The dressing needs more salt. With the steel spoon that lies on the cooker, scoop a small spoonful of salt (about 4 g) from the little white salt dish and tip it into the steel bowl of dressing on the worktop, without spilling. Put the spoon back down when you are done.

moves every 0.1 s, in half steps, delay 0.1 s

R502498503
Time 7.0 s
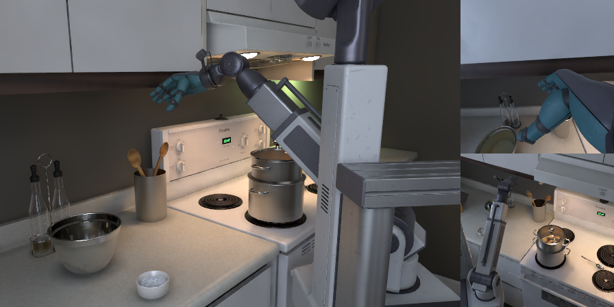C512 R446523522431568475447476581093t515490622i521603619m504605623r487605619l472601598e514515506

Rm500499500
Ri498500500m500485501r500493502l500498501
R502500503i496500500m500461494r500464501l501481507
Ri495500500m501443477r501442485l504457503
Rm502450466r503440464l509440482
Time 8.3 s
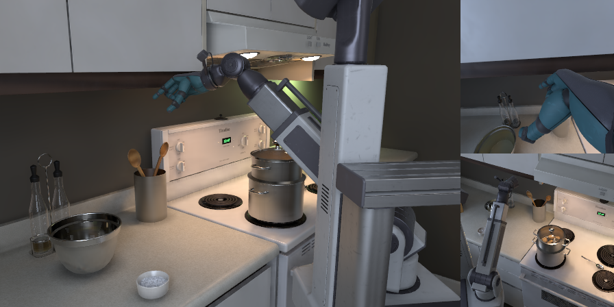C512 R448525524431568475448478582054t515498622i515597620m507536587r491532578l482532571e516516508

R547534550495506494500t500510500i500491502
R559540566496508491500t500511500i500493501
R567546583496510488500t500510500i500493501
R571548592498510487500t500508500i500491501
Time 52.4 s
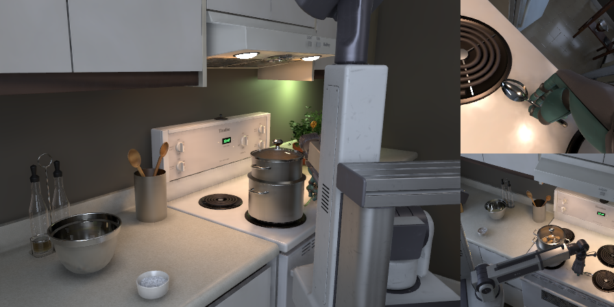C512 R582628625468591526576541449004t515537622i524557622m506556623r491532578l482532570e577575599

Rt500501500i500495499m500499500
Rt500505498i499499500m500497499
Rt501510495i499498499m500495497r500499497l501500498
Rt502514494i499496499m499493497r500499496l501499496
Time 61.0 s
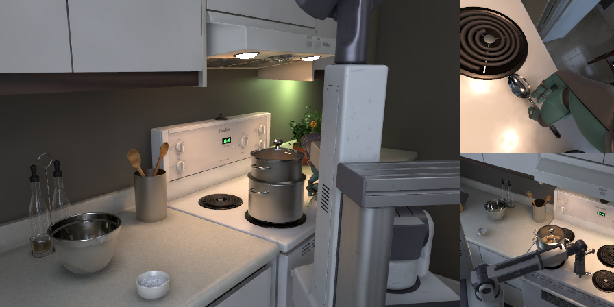C512 R582627623462592514588540476018t515532622i523567623m506563623r491531577l482532567e578574596

R497500500498532501500i500498500r500500501l500500503
R497500500498528501500i500497500l500500502
R500502500500518500500
R500506500l500500501
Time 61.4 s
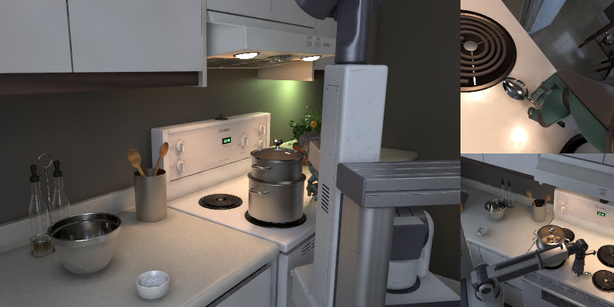C512 R581627623466592521581540457017t515531622i523564623m506563623r491531578l482532570e577574597

hold
hold
hold
R498500504
R492498506t500502500i500497500m500499500
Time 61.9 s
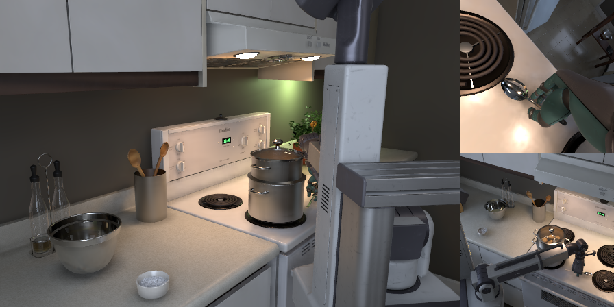C512 R581628623466592522581540456017t515531622i523563623m506563623r491531578l482532570e577575597

Rt500505500i500494499m500495500
R498500504t500505500
Rt500505500i500496499m500495500
Rt500505500i500496499m500495500
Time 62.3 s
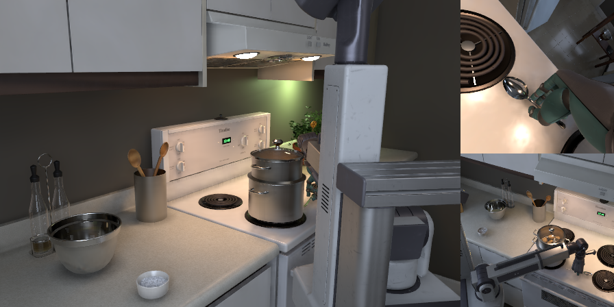C512 R580628624466592522581540456008t515536622i523558622m506559623r491531578l482532570e576574598

Rt500504500m500495500
Rt499500500i501500500m500495500
Rt500505498i500501500m500499499r500500499
Rt501510496i499498500m500498498r500499497l501500498
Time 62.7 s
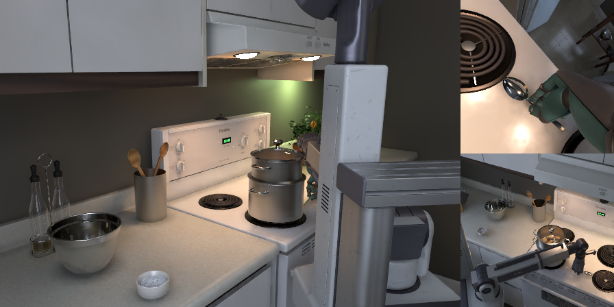C512 R580628624466592522581540456004t515537623i524556621m506555624r491531578l482532570e576574598

Rt502514494i499496499m500496497r500499496l502499496
Rt501511496i499495499m500494497r500499496
Rt501511496i499494498m499493497r500499496l502499496
Rm499493497r500499496l501499496
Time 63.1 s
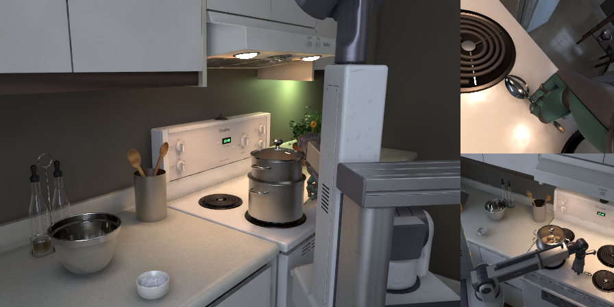C512 R580628624466592522581540456001t516540622i524556622m507555623r492530575l483531566e576574598

Rr500499496l501499496
Rm500495498r500499496l501500496
Rr500499496
R500502500i499497499r500499496l500500498
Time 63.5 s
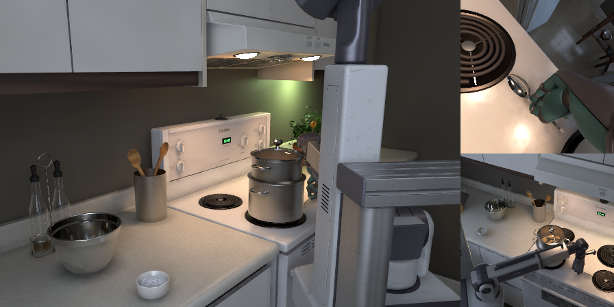C512 R580628624466592522581540456000t516540622i523555621m506554622r492529570l484530560e576574598

R500504500r500499496l500500498
hold
Rr500500497l500501499
R501502502
